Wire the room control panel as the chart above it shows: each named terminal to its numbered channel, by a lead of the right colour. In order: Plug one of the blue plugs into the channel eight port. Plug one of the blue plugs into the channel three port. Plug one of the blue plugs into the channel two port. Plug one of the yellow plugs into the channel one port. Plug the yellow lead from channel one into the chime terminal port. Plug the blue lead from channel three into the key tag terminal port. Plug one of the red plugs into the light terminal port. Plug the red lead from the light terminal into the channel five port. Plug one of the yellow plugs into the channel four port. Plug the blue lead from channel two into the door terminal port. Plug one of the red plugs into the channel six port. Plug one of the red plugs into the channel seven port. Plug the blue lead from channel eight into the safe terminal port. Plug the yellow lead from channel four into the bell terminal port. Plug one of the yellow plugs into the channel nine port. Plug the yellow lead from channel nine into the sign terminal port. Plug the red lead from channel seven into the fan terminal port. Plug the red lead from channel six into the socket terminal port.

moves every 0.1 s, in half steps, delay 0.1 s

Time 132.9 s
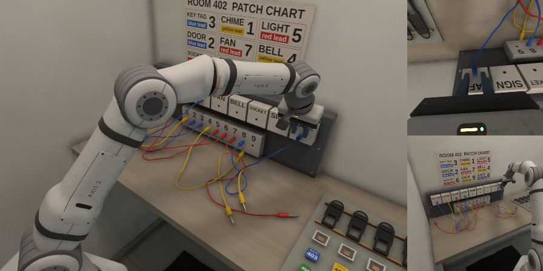C532 R575605425530587539421500562026e474549363

R414516492492500506500
R401534498491500508500
R395540500491500508500
R392540500491500508500
R392542500491500508500
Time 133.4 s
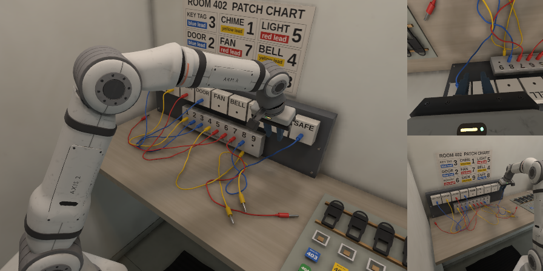C532 R554609423526591533421500562026e459541359

R393542501492500509500
R395542500492500509500
R402544499489500509500
R419548501489500509500
R445552505492500506500
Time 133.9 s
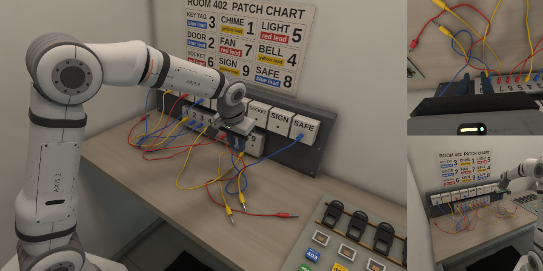C532 R527620423520595526422500562026e445535355

R476550509494500505500
R495536507
R503518503
R500504500
hold
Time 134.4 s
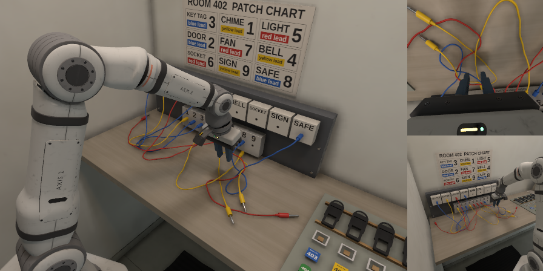C532 R520631425517596521422500562026e446536358

hold
R504516505500500503490
R508534509
R511552514
R511558517
